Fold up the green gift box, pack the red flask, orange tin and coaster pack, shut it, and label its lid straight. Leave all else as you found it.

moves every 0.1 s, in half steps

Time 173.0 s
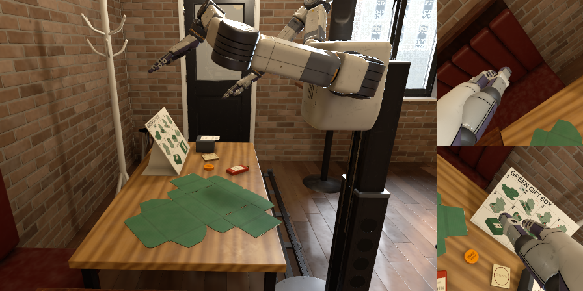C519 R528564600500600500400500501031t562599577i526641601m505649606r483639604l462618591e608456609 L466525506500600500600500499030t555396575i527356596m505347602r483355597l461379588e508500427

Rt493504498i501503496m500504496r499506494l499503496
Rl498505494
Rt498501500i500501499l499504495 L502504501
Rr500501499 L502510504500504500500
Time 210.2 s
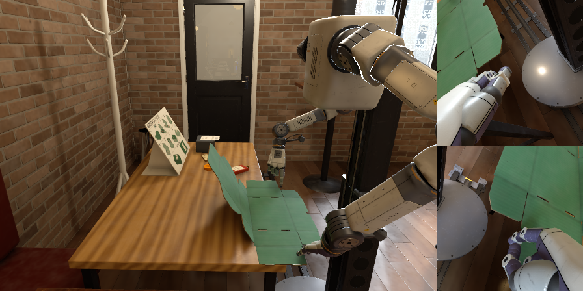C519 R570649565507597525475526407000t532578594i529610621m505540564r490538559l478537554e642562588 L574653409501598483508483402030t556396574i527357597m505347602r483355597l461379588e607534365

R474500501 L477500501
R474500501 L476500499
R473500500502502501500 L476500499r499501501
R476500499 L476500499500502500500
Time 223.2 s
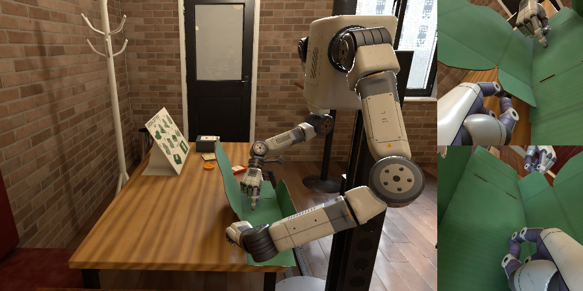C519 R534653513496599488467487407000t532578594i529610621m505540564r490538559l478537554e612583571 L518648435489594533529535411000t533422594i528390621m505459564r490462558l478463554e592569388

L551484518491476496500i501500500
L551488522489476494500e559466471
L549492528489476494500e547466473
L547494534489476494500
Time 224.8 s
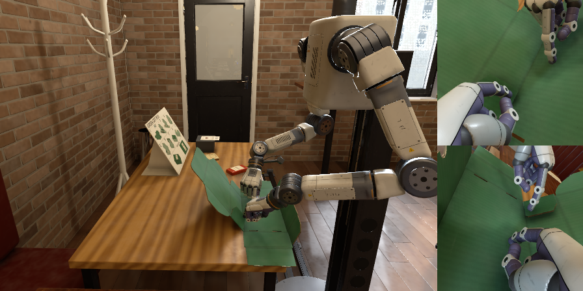C519 R534653513496599488467487407000t532578594i529610621m505540564r490538559l478537554e612583571 L533647463495600504577507437000t533422594i530389621m505459564r490462558l478463554e623576414

L519444481502504501500i499500500
L518434479502508501500
L515432479503510502500
L513430480505510504500e512462444
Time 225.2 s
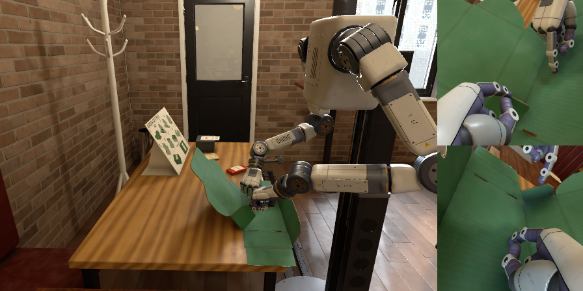C519 R534653513496599488467487407000t532578594i529610621m505540564r490538559l478537554e612584571 L537633458493600507573510433000t533422594i529390621m505459564r490462558l478463554e627569404

L510440483503510502500i500501500e507466453
L507466490502506501500
hold
hold
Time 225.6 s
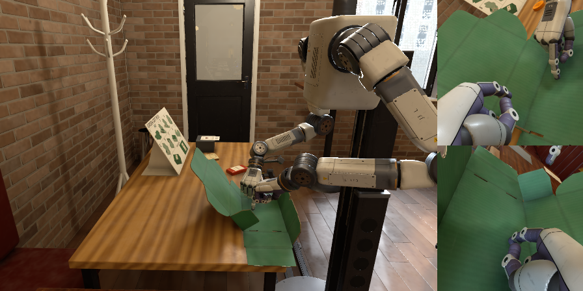C519 R534653513496599488467487407000t532578594i529610621m505540564r490538559l478537554e612583571 L538626456492599508571512430000t533422594i529391621m505459564r490462558l478463554e629564398

hold
hold
hold
L513496490492514497500
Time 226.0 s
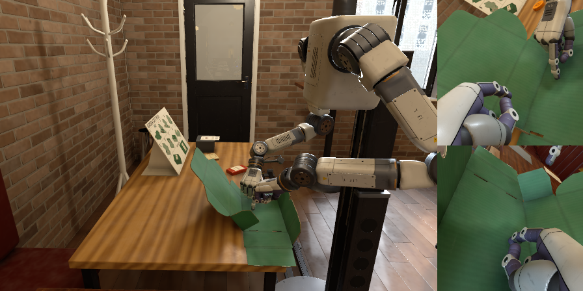C519 R534653513496599488467487407000t532578594i529610621m505540564r490538559l478537554e612583571 L538626456492599508570511430000t533422594i529391621m505459564r490462558l478463554e629564398

L529490477484526491500
L537488470481532489500
L537490473481530489500
L537490473480532490500
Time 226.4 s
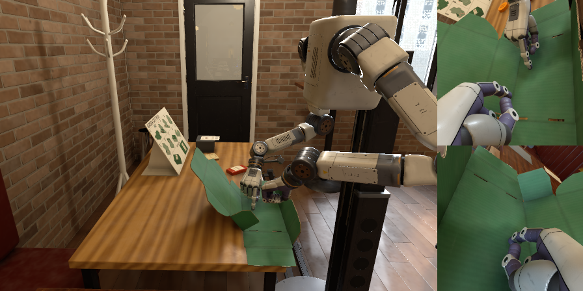C519 R534653513496599488467487407000t532578594i529610621m505540564r490538559l478537554e612583571 L547624450499600495553496415000t533422594i529391621m505459564r490462558l478463554e624558387

L537488473480532490500
L537488473483532490500
L537490473483530490500
L537490473481530489500e477474471
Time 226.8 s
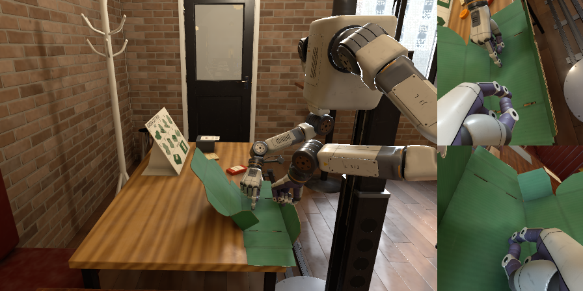C519 R534653513496599488467487407000t532578594i529610621m505540564r490538559l478537554e612583571 L556621443503598481531481407000t533422594i529391621m505459564r490462558l478463554e618550377

Ri496469505 L540494473481530489500e483476475
L553508472488522493500
L565528469494510495500
L561550471
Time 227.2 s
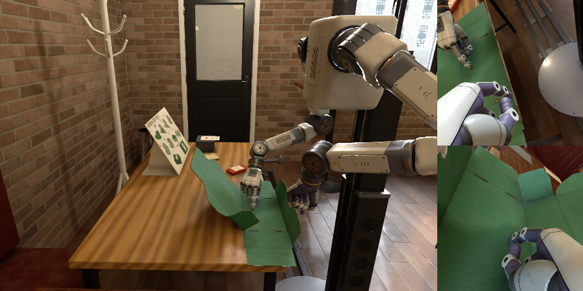C519 R534653513496599488467487407000t532578594i528610621m505540564r490538559l478537554e612583571 L568624436505596473518473405000t533422594i529391621m505459564r490462558l478463554e619542372

L545566479
L514580491500500500500
L488580496
Ri497469505 L465542494
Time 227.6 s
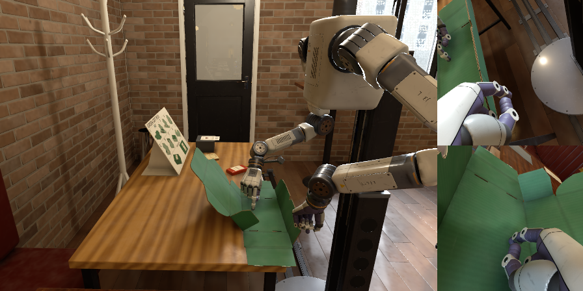C519 R534653513496599488467487406000t532578594i528610621m505540564r490538559l478537554e612583571 L570640434505596473518473406000t533422594i529391621m505459564r490462558l478463554e621546375

L454498488
Ri497469505 L449476492500502500500e473506493
L447474501500504500500
L446484512504504501500
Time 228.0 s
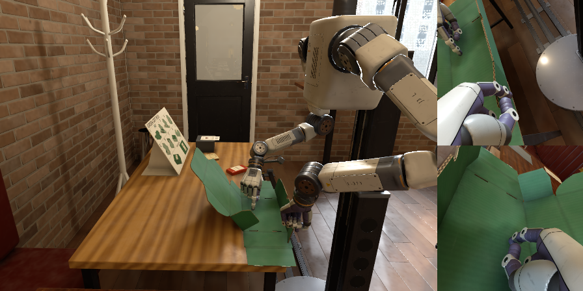C519 R534653513496599488467487407000t532578594i528610621m505540564r490538559l478537554e612583571 L560636433504596473516473405000t533422594i529391621m505459564r490462558l478463554e615548374

L446494522512504501500
L452504532514504501500i499499500
Ri497469505 L455508537513504502500
L465512544515504504500
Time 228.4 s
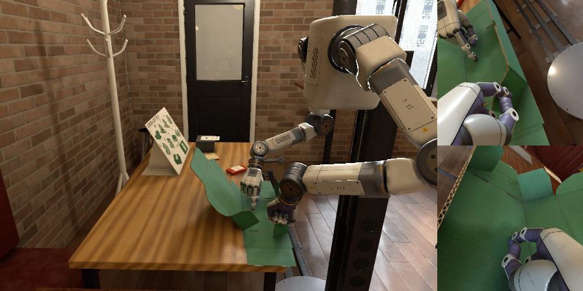C519 R534653513496599488467487407000t532578594i529610621m505540564r490538559l478537554e612583571 L550637439502598483513482402000t533422594i529392622m505459564r490462558l478463554e609554377

L474516548513504502500i499498500
L485516554512504501500i499497499
L497514555507504500500
Ri497469505 L508512553503504500500
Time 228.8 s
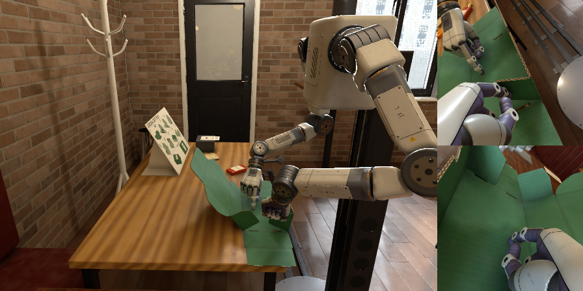C519 R534653513496599488467487407000t532578594i529610621m505540564r490538559l478537554e612583571 L548640451501599490510490401000t533422594i528391622m505459564r490462558l478463554e606561382

L520514550500504500500i500497499e512528534
L531518543
L537520535500502500500i501498499
L525514521
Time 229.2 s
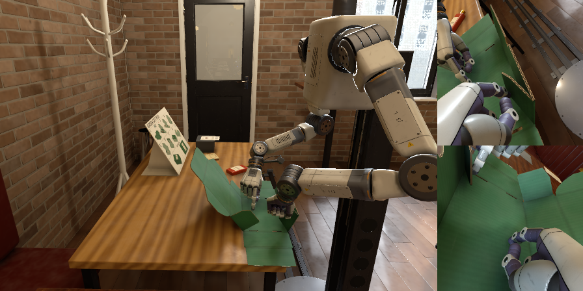C519 R534653513496599488467487407000t532578594i529610621m505540564r490538559l478537554e612583571 L554643459501599490508490401000t533422594i528389621m505459564r490462558l478463554e609566388

L505500506
L483470490i501500500
L467438478
L468418476500498500500i501501500
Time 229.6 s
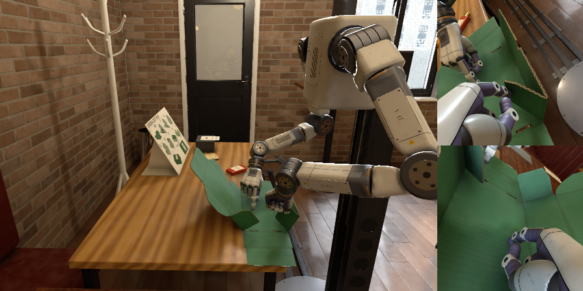C519 R534653513496599488467487407000t532578594i529610621m505540564r490538559l478537554e612583571 L551635456500599490508490401000t533422594i529389621m505459564r490462558l478463554e608564386

L480414483i501501500e491472468
L493430492501490498500
L502454501501482498500
L509478512500474500500
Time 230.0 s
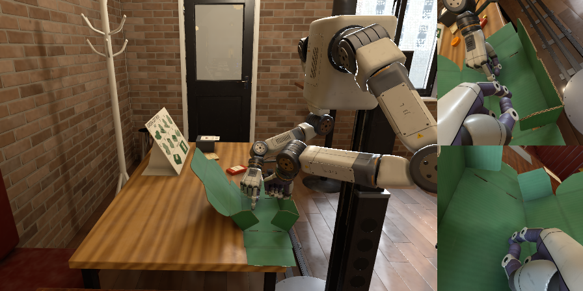C519 R534653513496599488467487407000t532578594i529610621m505540564r490538559l478537554e612583571 L550622455501600491517490402000t533422594i529390621m505459564r490462558l478463554e609559381

L515492521500468500500
L517498525502466501500i499500500
L517500525502466501500
L517500525502466501500
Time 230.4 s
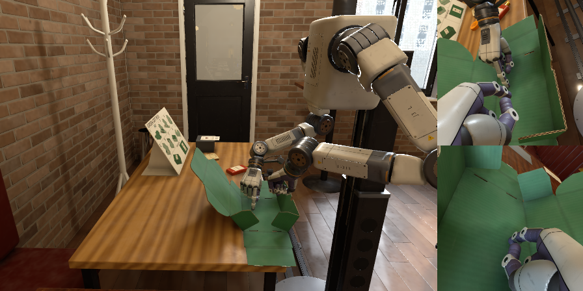C519 R534653513496599488467487407000t532578594i529610621m505540564r490538559l478537554e612583571 L554621460503600492541492409000t533422594i528390621m505459564r490462558l478463554e619561387

L515500524502466501500
L516498522502466501500
L516500522502468501500e568502563
L509500514500480500500e547502544
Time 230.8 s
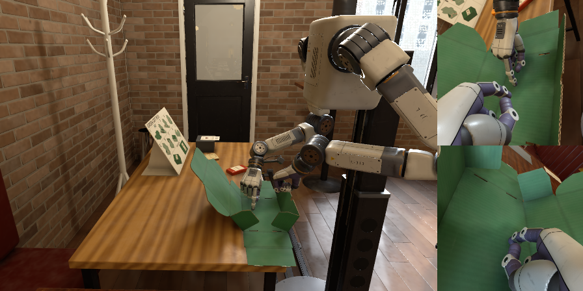C519 R534653513496599488467487407000t532578594i529610621m505540564r490538559l478537554e612583571 L558621464504600495561493421000t533422594i528390621m505459564r490462558l478463554e633562399

L502500507500492500500
hold
hold
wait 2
Lt500502502
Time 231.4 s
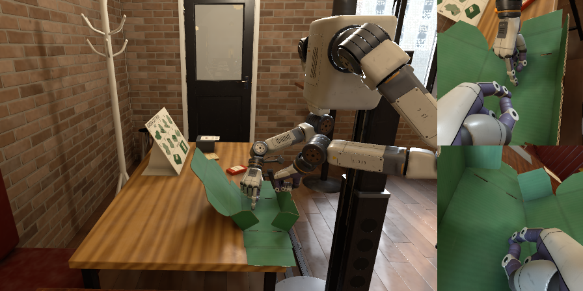C519 R534653513496599488467487407000t532578594i529610621m505540564r490538559l478537554e612583571 L558621464504600495563493422000t533422594i528390621m505459564r490462558l478463554e636562401

Lt499515515i498501501m500502511r500501503l501500501
Lt493547531i495503503m500490541r500501528l502505512
Lt487573528i494507504m499459557r497474558l500494540
Lt487567515i495504502m499436546r496445558l495460552
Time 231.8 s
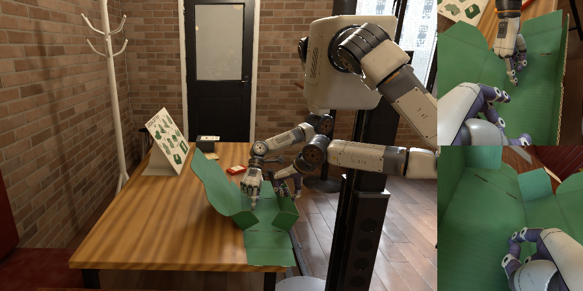C519 R534653513496599488467487407000t532578594i529610621m505540564r490538559l478537554e612583571 L558621464504600495562493422045t524477627i523394624m505439616r489455604l477466583e636562401

Lt488548500m499445521r497438534l491429533
Lt493524496r500459507l495439507
Lt496511497m500489499r501483499l496469494
Lr500488498l500492496
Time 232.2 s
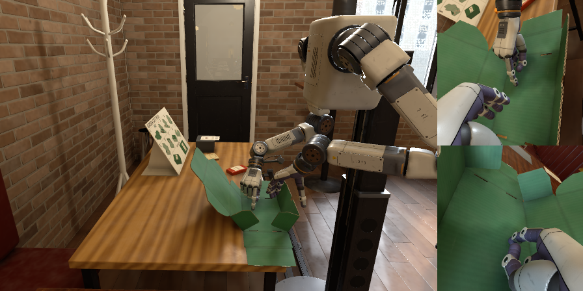C519 R534653513496599488467487407000t532578594i529610621m505540564r490538559l478537554e612583571 L558621464504600495562493422096t515511623i521394624m504395626r488400623l472397603e636562401

Ll500497499
hold
L499502504496494499500l501500500
L503502512487482498500l501500500
